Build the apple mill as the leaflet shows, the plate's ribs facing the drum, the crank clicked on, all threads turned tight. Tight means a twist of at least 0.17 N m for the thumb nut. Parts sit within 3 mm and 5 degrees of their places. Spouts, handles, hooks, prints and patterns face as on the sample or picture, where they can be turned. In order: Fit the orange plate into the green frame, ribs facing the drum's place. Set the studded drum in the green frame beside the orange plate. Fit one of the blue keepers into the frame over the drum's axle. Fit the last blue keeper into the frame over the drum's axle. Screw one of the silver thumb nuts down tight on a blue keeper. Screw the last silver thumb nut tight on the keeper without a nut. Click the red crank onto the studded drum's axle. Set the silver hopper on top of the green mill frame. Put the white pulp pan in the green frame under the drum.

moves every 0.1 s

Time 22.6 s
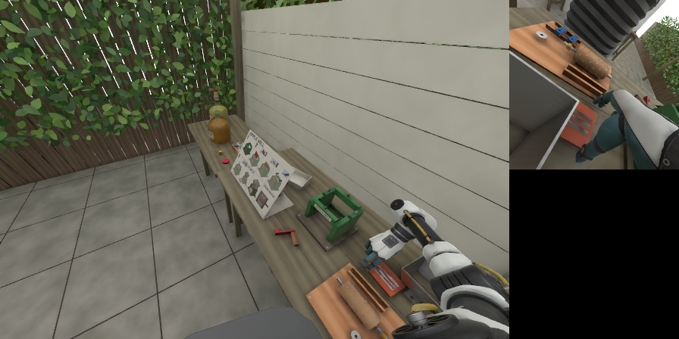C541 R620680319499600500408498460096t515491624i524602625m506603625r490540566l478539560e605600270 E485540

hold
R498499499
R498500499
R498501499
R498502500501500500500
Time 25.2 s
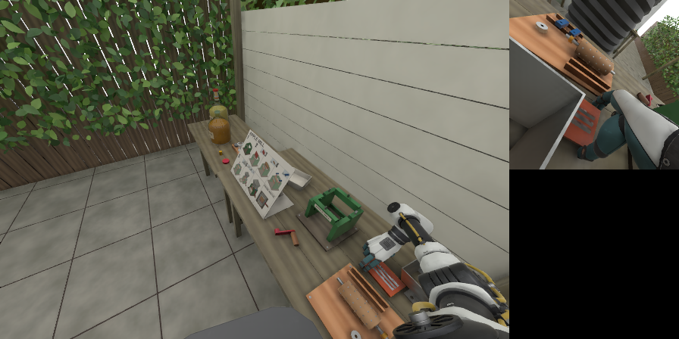C541 R620684320499600502408499460083t515497624i524595625m506594625r490540566l478539560e602603272 E485540

Rt501511501i500495500m500495500r500500499l501500499
Rt501521501i499491501m500491500r500500497l501500497
Rt501526501i499488501m500487500
Rr500500497l501500497
R498497499t501525500i499487501m500485500r500500497l501500497
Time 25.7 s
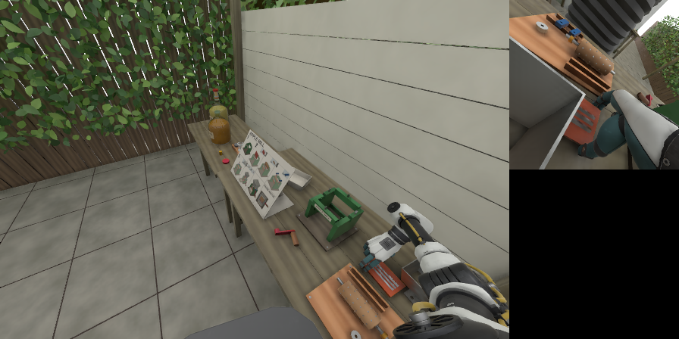C541 R620684320499600502408499460079t515500625i524594626m506594625r490540563l479539557e602603272 E485540

R498496499m500485499
R498494500r500500497l500500498
R498492500m500486499l500500498
R497491500r500501497l500500498
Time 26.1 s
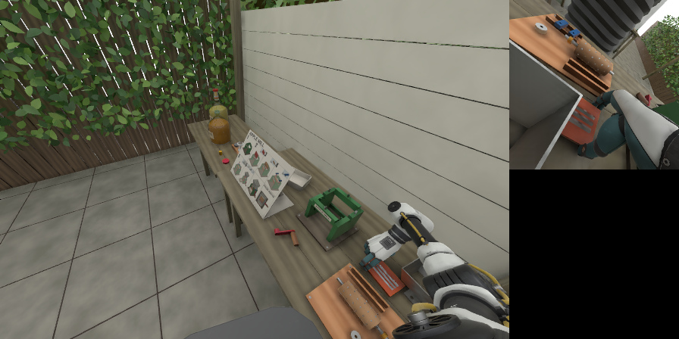C541 R620683320499600502408500460078t515500625i524593626m506593625r490540559l479539554e603602271 E485540

R497492500
R498493500
Rr499501499l500501499
hold
hold
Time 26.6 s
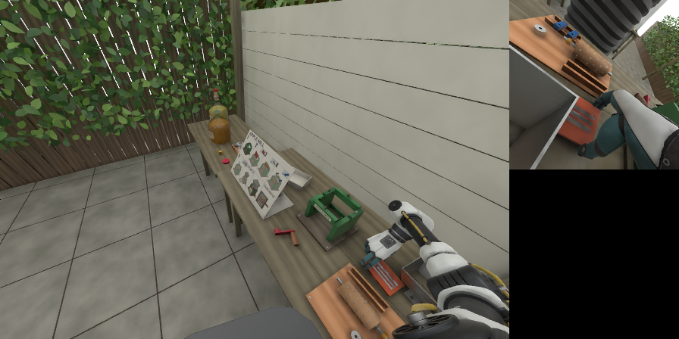C541 R619682321499600502408500460078t515500625i524593626m506593625r490541557l479540552e604602270 E485540

R497496500499501499500t501533498i499484500m500482498r500501499l500501499
R495496502t501535497i499483500m500481498
R493496506499500498500t501536497i499482500r500501499l500501499
R491495510498500496500i499483500
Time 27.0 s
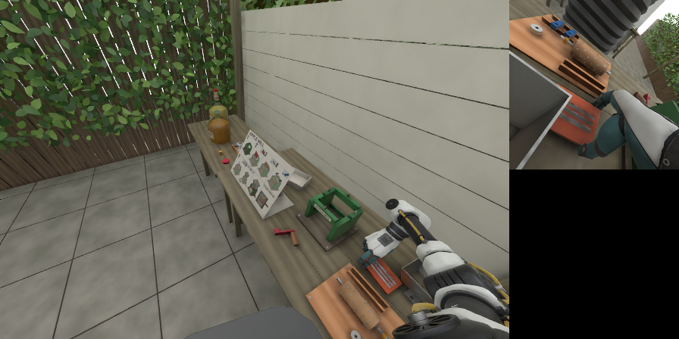C541 R618681323501600501408501461078t515500625i524593626m507593625r490542556l478541551e603602271 E485540

R488494513498500495500
R486494514498500494500
R487494512499499492500
R488494509501499490500t502532495i499483499m499483498r500501500
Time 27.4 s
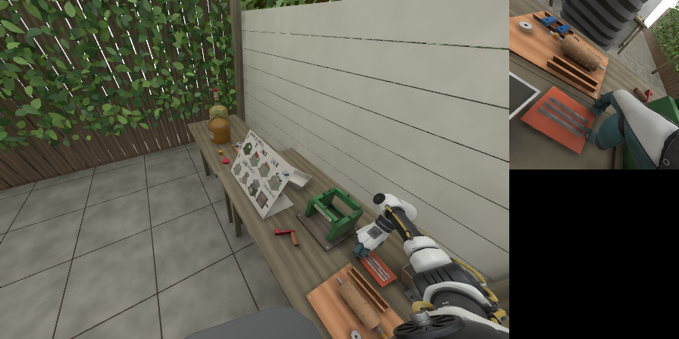C541 R613680328510599499409509460029t516532623i523577626m506576623r490543556l478541551e601605273 E485540

R490495505504500489500t502523491i499479495m499481496
R492494502505500488500t499494503i501495500m500499502r500498510l501498509
R494495500503499492500t498490505i501498501m501500503r500497510
Rt498488505i501501502m501501503
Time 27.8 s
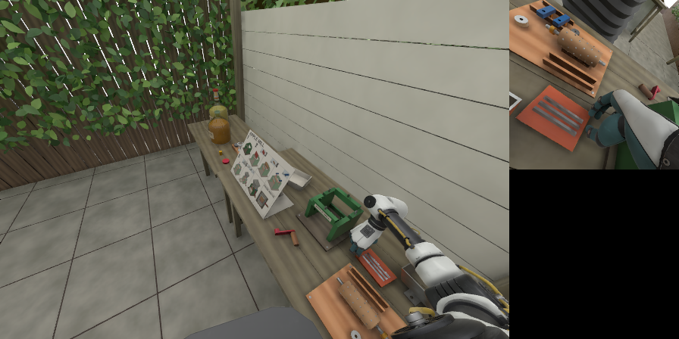C541 R611678330524597504411523460021t515533624i523568625m506570625r490540565l479539559e603605267 E485540

Rt500500501i500496500
R499498500500500500500t500504500i500495500m500495500
Rt500504500i500495500m500495500
R499498499t500504500i500496500m500495500
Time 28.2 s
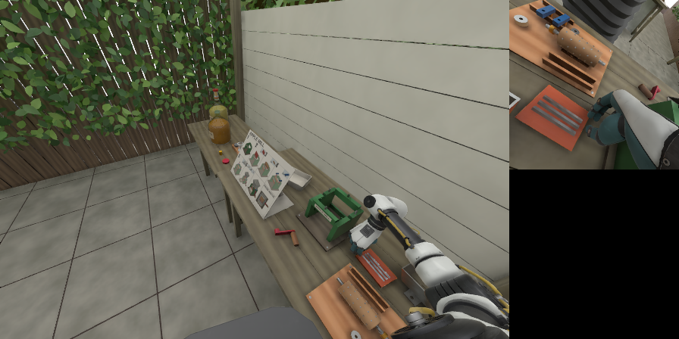C541 R611678330524597504411523460012t515536624i523562625m507564625r490540566l479539560e603605267 E485540

Rt500504500i500495500m500495500
Ri500495500m500495500
Rt500504500i500495500m500495500
Rt500504500i500495500m500495500
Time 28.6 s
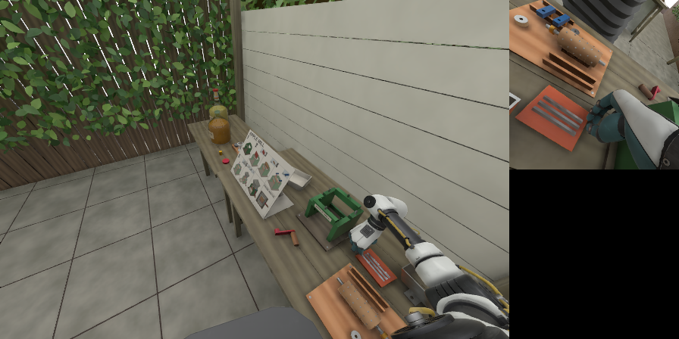C541 R611678330524597504411523460002t515540624i524556625m507557625r490540566l479539560e603605267 E485540

Rt500504500i500495500m500495500
Rt500486500i500511500m500510500
R500498499t500473500i501526500m500522500
R500498498500500501500t500463500i501532500m500534500
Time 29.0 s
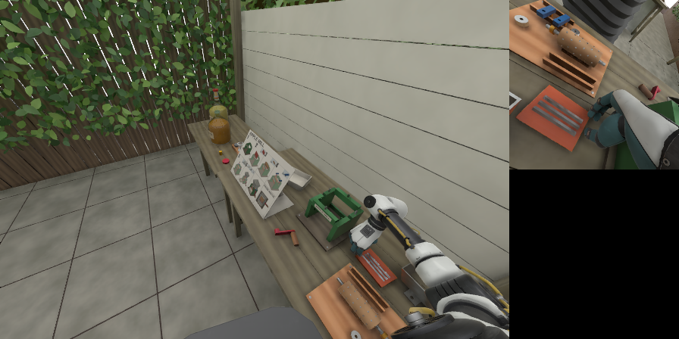C541 R611678330524597504411523460020t515530625i524565626m507565626r490540566l479539560e603605267 E485540

R501498497t500463500i500537500m500536500
R502499496500500502500m500526499
R503499495500500502500t500486499
R504498494500501503500
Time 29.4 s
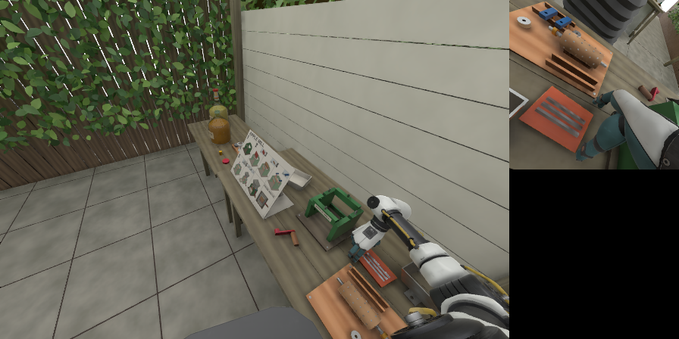C541 R612678328521598503411520460094t515493624i524602626m507601625r490540566l479539560e605604266 E485540

R504498494500501503500
R504498494500500503500
R503499494500500503500
R503499494500501503500
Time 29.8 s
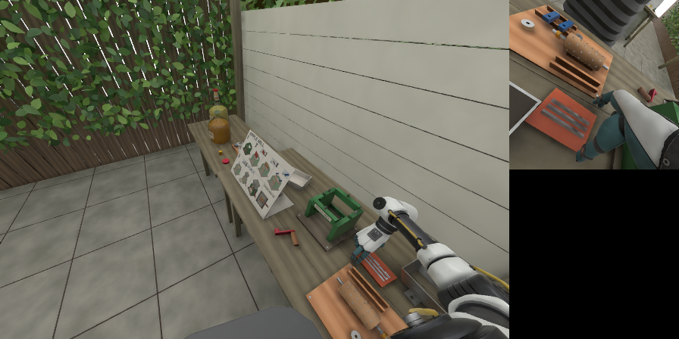C541 R614678326516599503409516461095t515492624i524602626m507602625r490540566l479539560e606601266 E485540

R503499494500501503500
R504498494500500503500
R504498494500500503500
R504498494501500503500
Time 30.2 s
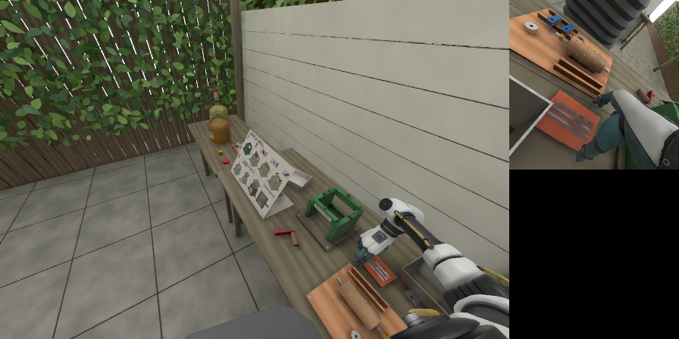C541 R616679324512599503409512461095t515492624i524602626m507602625r490540566l479539560e608600265 E485540

R504498494501501503500
R504498493500501503500
R503498494500500503500
R503499494500500503500
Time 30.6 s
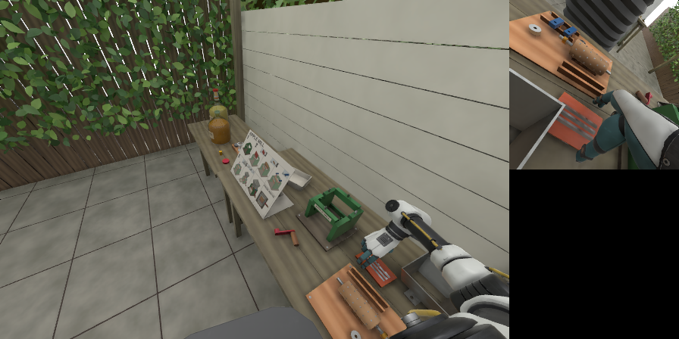C541 R618679322507600504408508462095t515492624i524602626m507602625r490540566l479539560e609598264 E485540

R503499494500500503500
R504498494500501503500
R503498494500501503500
R503499494500500503500
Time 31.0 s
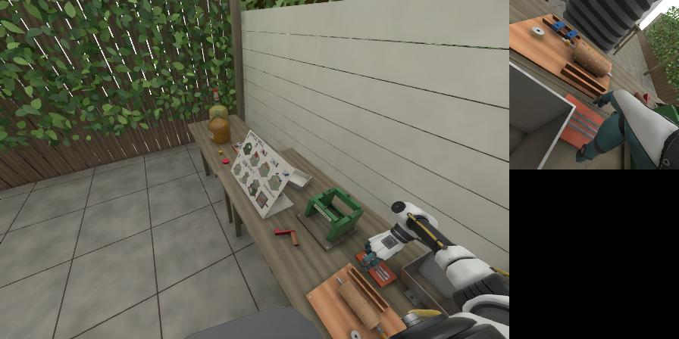C541 R619679319502600504407504463095t515492624i524602626m507602625r490540566l479539560e610597264 E485540

R503499494500500503500
R503498494
R503498495500500502500
R502498496
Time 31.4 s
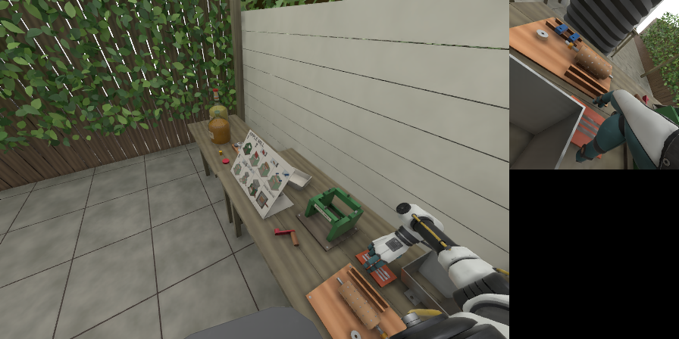C541 R621679317499600504407500463095t515492624i524602626m507602625r490540566l479539560e610596265 E485540

R500498497500500501500
hold
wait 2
R499498499
R499500499499500500500
